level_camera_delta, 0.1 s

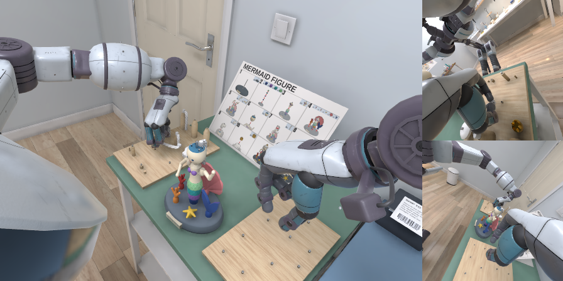R 134 337 267, 0 100 0, -52 0 85, 7, tips 21 39 153, 24 78 155, 9 54 93. L -130 570 715, 13 99 -11, 30 7 95, 0, tips 24 -46 132, 27 -71 135, 9 -54 81. Camera 609, 5 60 80, 100 -8 0

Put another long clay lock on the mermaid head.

R500500500500500500499t501500500i500500500m500500499 L493505484499481499500t500498499i500502499m500500500
